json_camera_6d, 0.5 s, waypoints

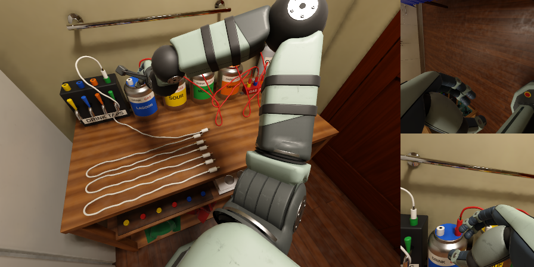R -202 -177 546, -69 22 69, 13 -90 41, 27, tips 12 19 105, 20 59 105, 5 59 105, -8 34 55. L -345 508 18, 42 20 89, -23 -92 32, 27, tips 13 -20 104, 20 -59 105, 5 -59 106, -8 -34 55. Base. Head -51 50. Camera 583, 0 -64 -77
{"right": {"position": [-0.202, -0.177, 0.546], "rotation": [-0.715, -0.377, -0.589, 0.134, -0.901, 0.413], "gripper": 0.027, "thumb": [0.012, 0.019, 0.105], "index": [0.020, 0.059, 0.105], "middle": [0.005, 0.059, 0.105], "ring": [-0.008, 0.034, 0.055]}, "left": {"position": [-0.345, 0.508, 0.018], "rotation": [-0.879, 0.337, 0.338, -0.231, -0.920, 0.317], "gripper": 0.027, "thumb": [0.013, -0.020, 0.104], "index": [0.020, -0.059, 0.105], "middle": [0.005, -0.059, 0.106], "ring": [-0.008, -0.034, 0.055]}, "base": [0.000, 0.000, 0.000], "head": [-0.882, 0.872]}

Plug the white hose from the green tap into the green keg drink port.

{"right": {"position": [-0.166, -0.170, 0.538], "rotation": [-0.903, 0.109, -0.416, -0.303, -0.846, 0.438], "gripper": 0.027, "thumb": [0.012, 0.020, 0.105], "index": [0.020, 0.059, 0.105], "middle": [0.005, 0.059, 0.105], "ring": [-0.008, 0.033, 0.055]}, "left": {"position": [-0.344, 0.507, 0.018], "rotation": [-0.879, 0.337, 0.338, -0.231, -0.920, 0.317], "gripper": 0.027, "thumb": [0.012, -0.019, 0.104], "index": [0.020, -0.059, 0.105], "middle": [0.006, -0.060, 0.105], "ring": [-0.008, -0.034, 0.055]}, "base": [0.000, 0.000, 0.000], "head": [-0.882, 0.872]}
